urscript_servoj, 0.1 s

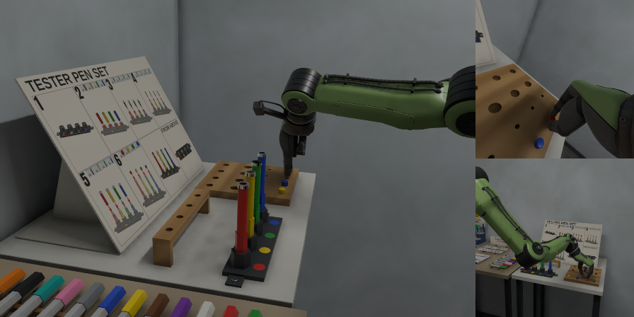R joints 8 38 82 -80 74, 462 -527 891, 1 -4 -100, 24 -97 4, 2, tips 15 34 124, 16 58 125, 6 44 67, -10 41 59. Torso joints 812. Camera 269 366 1208, 31 -90 -31, -94 -34 3
servoj([0.1473, 0.6630, 1.4316, -1.3927, 1.2870])
rq_move(249)
set_thumb([0.015, 0.034, 0.124])
set_index([0.016, 0.058, 0.125])
set_middle([0.006, 0.044, 0.067])
set_ring([-0.010, 0.041, 0.059])
set_torso([0.812])

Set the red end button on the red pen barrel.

servoj([0.1731, 0.6761, 1.4811, -1.5055, 1.3251])
rq_move(255)
set_thumb([0.015, 0.041, 0.122])
set_index([0.017, 0.052, 0.123])
set_middle([0.006, 0.044, 0.065])
set_ring([-0.010, 0.042, 0.057])
